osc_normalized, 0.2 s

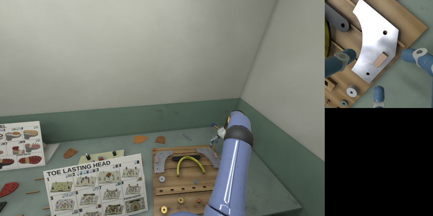R 548 -322 108, -1 25 -97, 4 -97 -25, 73, tips 0 -45 147, 38 22 147, -38 22 147. Base. Camera 28 136 808, 82 -14 -56, -16 -99 0

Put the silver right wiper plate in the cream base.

[-0.040, -0.102, -0.145, 0.013, 0.005, -0.116, -0.03, 0.000, 0.000, 0.000, 0.000, 0.000, 0.000, 0.000, 0.000, 0.000, 0.000, 0.000, 0.000]
